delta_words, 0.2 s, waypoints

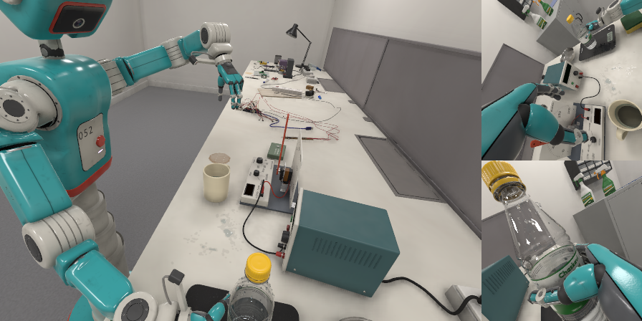R 49 382 193, 84 7 54, 54 -10 -83, 63, tips 17 -5 81, 14 70 81, 3 66 83, -9 68 80, -18 73 65. L -17 194 606, 0 100 0, -62 1 78, 55, tips 10 2 82, 15 -63 83, 4 -63 83, -6 -27 43, -14 -26 39. Camera 493, 4 52 86, 100 -8 0

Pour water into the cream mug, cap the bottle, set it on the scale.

R left 4 near 2 tipaway 0t495485493i499514493m500515494r501511495l499508492 L right 0 close 1i500500500m500500500r500500500l500500500
